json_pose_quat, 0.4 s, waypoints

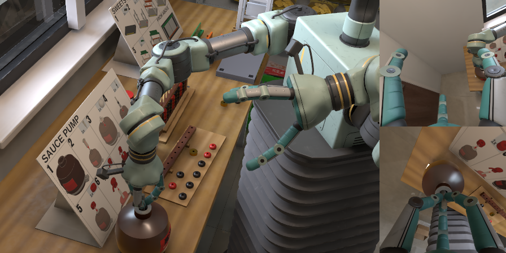R 537 63 179, -1 -2 -100, -50 -87 2, 4, tips 0 -7 145, 10 6 145, -9 6 145. L 414 255 556, 90 -25 -37, -29 -95 -7, 142, tips 0 82 147, 71 -41 147, -71 -41 147. Base. Camera 727 861 1079, -27 -73 -63, -95 30 6
{"right": {"position": [0.537, 0.063, 0.179], "rotation": [0.009, 0.966, -0.256, -0.004], "gripper": 0.004, "thumb": [0.000, -0.007, 0.145], "index": [0.010, 0.006, 0.145], "middle": [-0.009, 0.006, 0.145]}, "left": {"position": [0.414, 0.255, 0.556], "rotation": [0.056, 0.815, -0.141, 0.559], "gripper": 0.142, "thumb": [0.000, 0.082, 0.147], "index": [0.071, -0.041, 0.147], "middle": [-0.071, -0.041, 0.147]}, "base": [0.000, 0.000, 0.000]}

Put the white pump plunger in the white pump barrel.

{"right": {"position": [0.537, 0.064, 0.192], "rotation": [0.006, 0.966, -0.257, -0.003], "gripper": 0.007, "thumb": [0.000, -0.010, 0.146], "index": [0.012, 0.007, 0.146], "middle": [-0.011, 0.007, 0.146]}, "left": {"rotation": [0.056, 0.815, -0.142, 0.559]}}
